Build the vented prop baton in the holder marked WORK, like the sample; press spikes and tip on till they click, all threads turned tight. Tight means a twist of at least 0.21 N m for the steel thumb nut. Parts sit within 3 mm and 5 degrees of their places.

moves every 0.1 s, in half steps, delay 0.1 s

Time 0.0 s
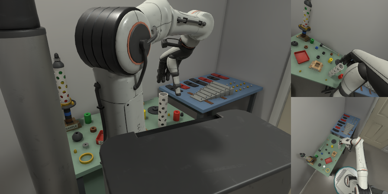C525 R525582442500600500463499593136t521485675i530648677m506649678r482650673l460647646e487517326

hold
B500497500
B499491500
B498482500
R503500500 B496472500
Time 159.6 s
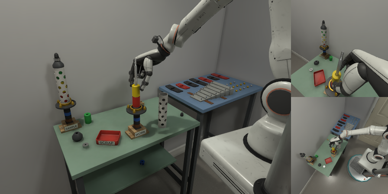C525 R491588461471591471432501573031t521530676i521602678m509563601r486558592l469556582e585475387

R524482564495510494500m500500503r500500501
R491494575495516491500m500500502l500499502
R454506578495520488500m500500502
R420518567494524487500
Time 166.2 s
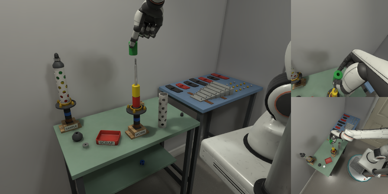C525 R488539459459591506512500599018t522539676i522593678m509563589r486560580l469559572e600471364

hold
hold
hold
hold
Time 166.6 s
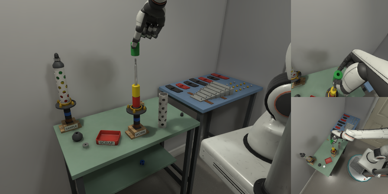C525 R489539458460591505512500599018t522539676i522593678m509563589r486560580l469559572e601471364

R504498499
hold
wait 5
R502512499499500498500
R500528497
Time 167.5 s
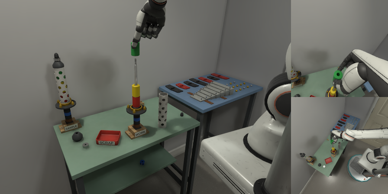C525 R489539458460591505512500599018t522539676i522593678m509563589r486560580l469559572e601471364

R500542497
R502548499
R503554500
R503560500
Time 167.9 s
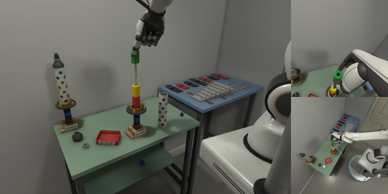C525 R489549458461592504512500599018t522539676i522593678m509563589r486560580l469559572e599471365

R503570500
R504580499500500500500t500514497m500501500r499501499
R504576499
R502562499
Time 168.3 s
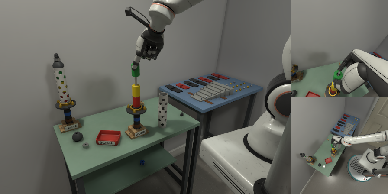C525 R489565458461592504512501599018t522539676i522593678m509564589r486561580l469559572e596471367

R502544499
R504530499t500511498i501489498
R504514499t500504499i500496499
R503504500t500499500i500501500
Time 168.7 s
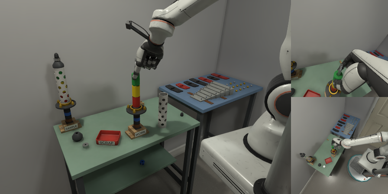C525 R489575458461592504512501599019t521539676i522593678m509564589r485561579l469559572e592472370

Rt500498500
Rt500498500i500502500
Rt500498500i500502500
Rt500495500i500506500m500499502r500499502l500499502
Rt500495500i500506500m500499508
Ri500505500m500499508r500497509l501497507
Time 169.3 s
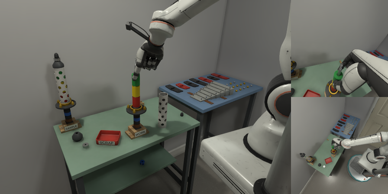C525 R489575458461592504512500599024t521535676i522597678m509564589r485560580l469559572e592472370

Rt501498500m500500509r500498506l501499504
R504498499m500500508l501498507
R521492497m500498506r500500503l501499506
R540488497t500497500i500503500m500499505
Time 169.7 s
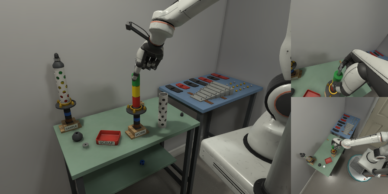C525 R489575458461592504512500599030t521531676i522602678m509563600r486558587l469557579e592472370

R560492498500502497500t500495500i500505500r500500503
R575506504499506493500r500500503l501500502
R581536517498510489500r500500503
R583566531497514484500r500500503
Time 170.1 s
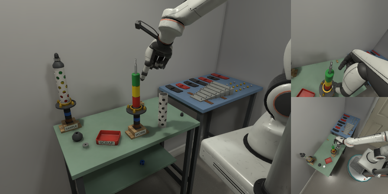C525 R501574458463593505514500599036t521527676i522606678m509562605r486558591l470556584e599471365

R581578535495516483500
R578578535497516481500
R562568531498512486500
R542560527498510489500
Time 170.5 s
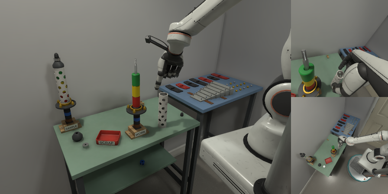C525 R519590465474596506524501597037t522526676i522607678m509562605r486558593l470556585e595471369

R521544521
R508528515502504496500
R502512506
R501502502
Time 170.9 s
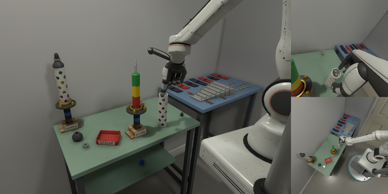C525 R525600470480598505529501596037t522526676i522607678m509562605r486558594l470556585e589473376

hold
hold
hold
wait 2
R501512513
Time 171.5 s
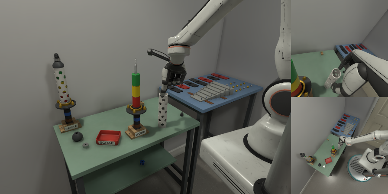C525 R525601470480598506529500596037t522526676i522607678m509562605r486558594l470556585e588473376

R500526524t500503500i500497500
R500534521t500505500i500495500
R501530513t500505500
R501520504t500504500i500495500
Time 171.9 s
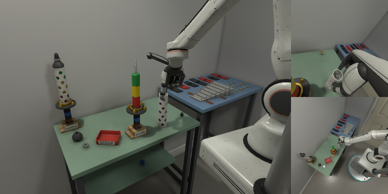C525 R524606474480598506530500596032t522529676i522604678m509562605r486558594l470556585e585474381

R502508499t500504500i500495500
Rt500504500i500495500
R502498499t500504500i500495500
Rt500502499i500497499l500500499
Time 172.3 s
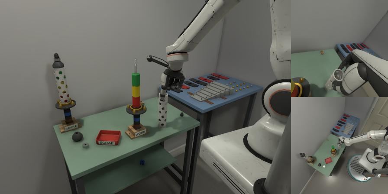C525 R524608475480598506530500596026t521533677i522599678m509562605r486558594l470556585e583475383

Rt501508498i501490498m500500497r500500497l500500497
R502496499t501515497i502484496m500499495r500500496l501500496
R502478499t501517496i502484496r500500496l501501496
R502458499500498500500t501518496i502484496m500500495r500500496l501501496
R499440498500494500500m500500495r500500496l501501496
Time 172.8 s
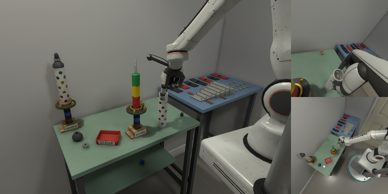C525 R524606475480598506529500596024t521534676i522597678m509561600r486557589l470556581e584475382

R496426495500492500500r500501496
R491406492500486500500m500500496r500501496l500501497
R484386488500480500500m500500496r500501496l500501497
R480374486500478500500
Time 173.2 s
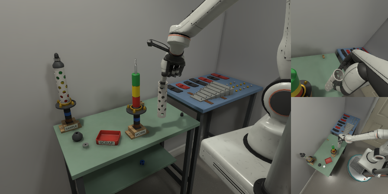C525 R522588473480598505521499598024t521534676i522597678m509561595r486558585l470558577e592472374

R477370486497476500500i502483496m500501496r500501496l500501497
R475370487497476500500
R474370488498478501500
R472372490498478501500m500502498r499502499l500501499
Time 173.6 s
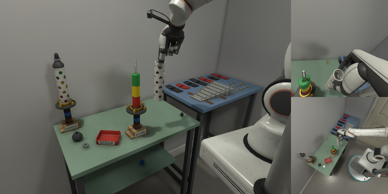C525 R517561470479598501505500600024t521534676i522597678m509562590r486559580l469559573e601471364

R469370492500478500500
R468372496500480500500
R466372495498480501500
R462374493497480500500
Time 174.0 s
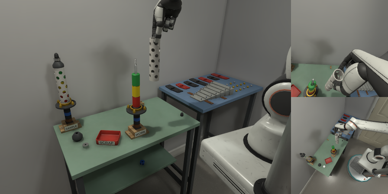C525 R510533468480598499489499599025t521534676i522597678m509564589r486560580l469560573e603471361

R457378490498480501500
R446386481498482501500
R439402473498484501500
R433432466498486501500
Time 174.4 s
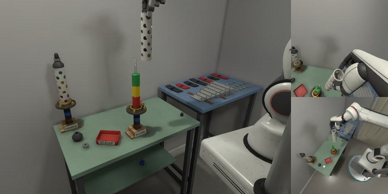C525 R499508464480598495475500597025t521534676i522597678m509564589r486560580l469560573e598471366

R436466463498488501500
R459524475501492502500
R489572491500496503500
R504586499
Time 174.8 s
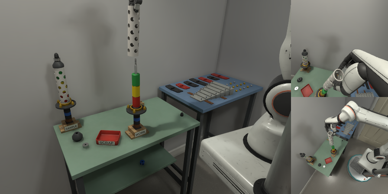C525 R488506458482598494468500595025t521534676i522597678m509564589r486560580l469560573e593472370

R507576502
R506554500
R504534499
R504516499
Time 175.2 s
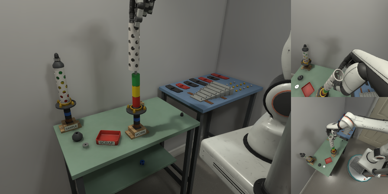C525 R488521458480598493468500595025t521534676i522597678m509564589r486560580l469560573e596471368

hold
hold
hold
hold
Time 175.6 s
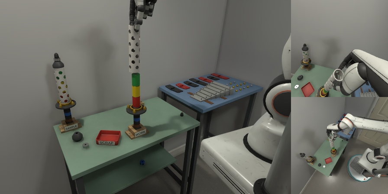C525 R488522458480598493468500595025t521534676i522597678m509564589r486560580l469560573e596471368

hold
R506498500
hold
hold
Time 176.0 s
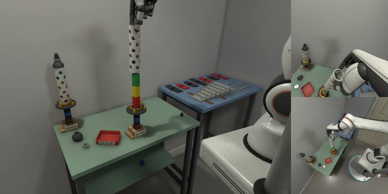C525 R489522458480598493468500595025t521534676i522597678m509564589r486560580l469560573e596471368

R502498499
hold
hold
Rt502517496r500501499
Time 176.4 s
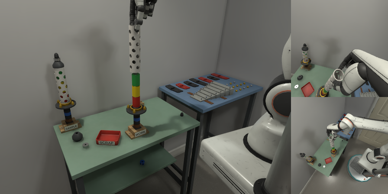C525 R489522458480598493468500595025t521534676i522597678m509564589r486560580l469560573e596471368

hold
hold
hold
hold
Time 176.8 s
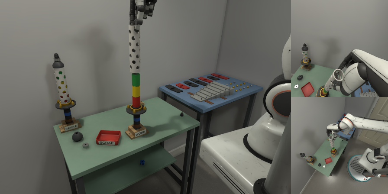C525 R489522458480598493468500595025t522534676i522597678m509564589r486561579l469560572e596471368

hold
R503512500
R502526499500498497500
R502536499
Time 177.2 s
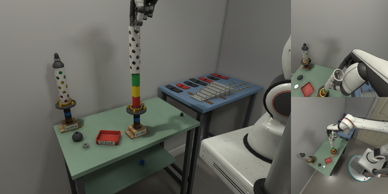C525 R489524458481598493468501595025t522534676i522597678m509564589r486561579l469560572e596471367

R503544500
R504572499500500503500
R504596499
R504612499
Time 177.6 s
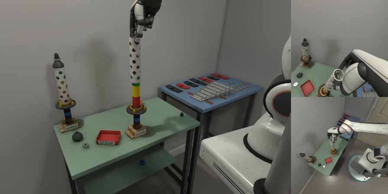C525 R489537458481598493467501594025t522535676i522597678m509564589r486561579l469560572e596471368

R504614499
R504600499501500504500
R504580499
R504560499
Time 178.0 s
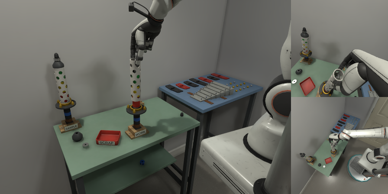C525 R489561458480598493467500594025t522535676i522597678m509564589r486561579l469560572e594471369

R503542500
R503530500
R503524500t501513498i501488498
R504516499t500504499i500496499
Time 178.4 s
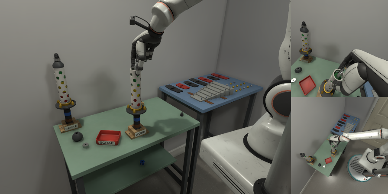C525 R489570458479598493467500594025t522535676i522597678m509564589r486561579l469560572e592472371

R503506500t500499500i500501500
Rt500499500
Rt500498500i501502500
Rt500498500i500502500
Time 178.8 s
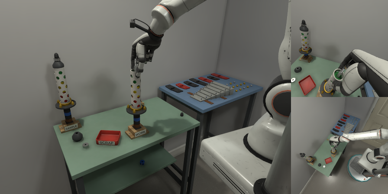C525 R489572459479598493467500594028t522533676i522599678m509564589r486561579l469560572e592472372

Rt500494500i500506500m500499503r500499502l500499502
Rt500494500i500506500m500499508l500500504
Ri500505500m500499508r500497508l500498505
Rm499500509r500498505l501497508
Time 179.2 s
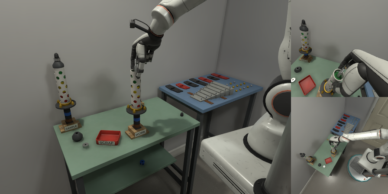C525 R489572459479598493467500594036t522527676i522605678m509563594r486560581l468559575e592472372

R506496500i499501500m499500508r500496506l501498505
R520488504m500499507r500497505l501500504
R535478509t499498500i499503500m500499505l501500502
R532462509i500502500r500500503l501500502
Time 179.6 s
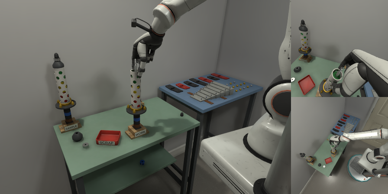C525 R491570459479598493467500594038t522526676i521607678m509562604r486555590l469557581e592472371

R510448505500502500500r500501502
R459440493r500501502l500499502
R411444480500502500500r500501502
R386474473r500501502
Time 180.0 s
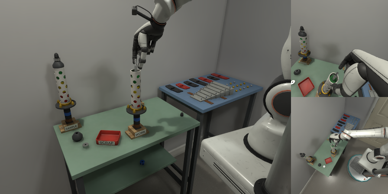C525 R488559459478597493468500595040t521524676i521609678m509562605r486556592l469556584e595471369

R387512471498502501500l501500501
R391548470498504504500
R403570471500506506500
R414590472501508507500
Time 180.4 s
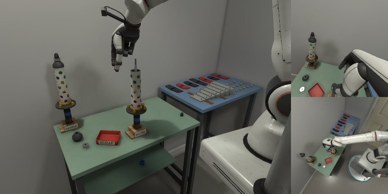C525 R464564453478597493471501596040t521524676i521609678m509562605r486557594l470556585e581474376

R420602472499510508500
R427612471498510510500
R431612473499510508500
R435614472499510508500
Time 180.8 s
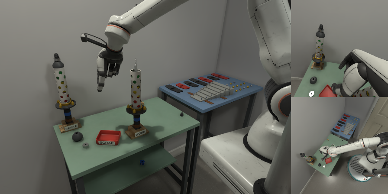C525 R446586447474596494478500598040t521524676i521609678m509562605r486557594l470556585e563481381

R438618472499510508500
R439618473501510510500
R441616475501510510500
R442618476499510508500
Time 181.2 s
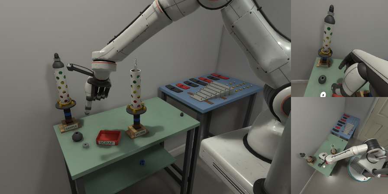C525 R432611442469595495485500599040t521524676i521609678m509562605r486557594l470556585e546493384

R445616479499510508500
R453602486499510508500
R462584493501508507500
R476558500500506506500
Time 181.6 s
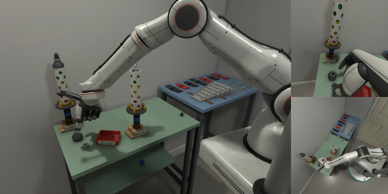C525 R420635438465593497493500600040t521524676i521609678m509562605r486557594l470556585e530510385

R487534503
R497514503
R503506500501500502500
hold
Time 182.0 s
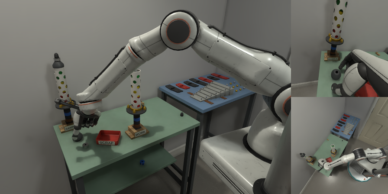C525 R417642439463593497494501600040t521524676i521609678m509562605r486557594l470556585e525519386

hold
hold
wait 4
R497506508
R493516517
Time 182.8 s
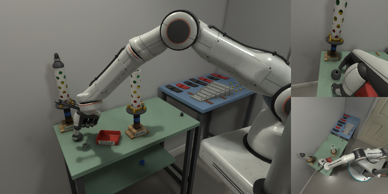C525 R417642439463593498494500600040t521524676i521609678m509562605r486557594l470556585e525519386

R493528522
R493532519t500503500i500497500
R496530514t500505500i500495500
R498522507
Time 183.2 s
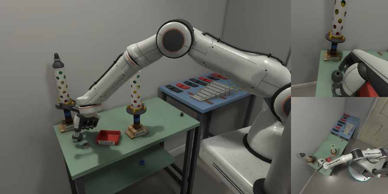C525 R415649443463593497494500600038t521525676i521608678m509562605r486557594l470556585e523525388

R501512502t500505500i500495500
R502504499i500495500
Rt500504500
Ri500495500
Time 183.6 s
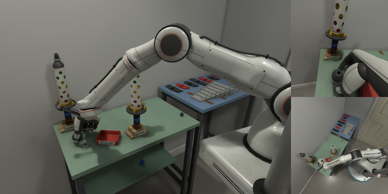C525 R415651444463593498494500600030t521531676i522602678m509562605r486557594l470556585e522528389

Rt501499500i499500500
Rt501504500i500495499m500500499r500500499l500500499
Rt501510499i501490498m500500496r500500496l500500496
Rt501515497i502485497m500500495l501500496
Rm500500495r500500496l501501496
